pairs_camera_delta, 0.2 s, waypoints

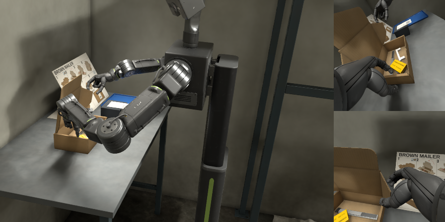R -364 -102 1793, -43 87 -24, -89 -37 25, 41, tips 12 13 105, 20 67 105, 5 66 105, -8 34 55, -18 33 50. L -384 91 1553, 6 89 45, 30 41 -86, 42, tips 12 -17 104, 20 -61 105, 6 -83 108, -8 -34 56, -18 -33 50. Base. Camera 1699, 7 -92 -39

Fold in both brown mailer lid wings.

R: position x=-23 y=-23 z=+24 rotation rx=+5.5 ry=-9.5 rz=-5.0 grip=+5 thumb thumb_x=+0 thumb_y=-2 thumb_z=+0 index index_x=+0 index_y=+3 index_z=+1 middle middle_x=+0 middle_y=+2 middle_z=+0 ring ring_x=+0 ring_y=+0 ring_z=+0 little little_x=+0 little_y=+0 little_z=+0 | L: position x=-21 y=-26 z=-53 rotation rx=+7.7 ry=-5.3 rz=-11.4 grip=-1 thumb thumb_x=+0 thumb_y=+5 thumb_z=+0 index index_x=+0 index_y=-5 index_z=+0 middle middle_x=-1 middle_y=+15 middle_z=-2 ring ring_x=+0 ring_y=+0 ring_z=+0 little little_x=+0 little_y=+0 little_z=+0
